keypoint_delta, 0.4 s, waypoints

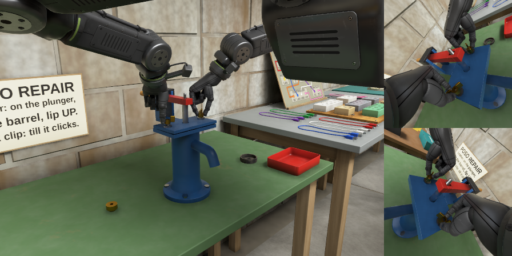R 22 186 829, 0 100 0, -98 0 18, 3, tips 13 28 104, 13 49 105, 6 38 52, -9 36 47, -18 35 42. L -81 183 746, 0 100 0, 6 0 -100, 0, tips 14 -30 104, 14 -43 105, 6 -38 54, -8 -35 48, -18 -35 44. Base. Camera 414, -1 27 96, 100 2 0

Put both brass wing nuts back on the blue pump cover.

R500500500496500500505500499t503514495i502487495m500500500r500500500l500500500 L500503500t501495499i501505498m500500500r500500500l500500500 B500500500
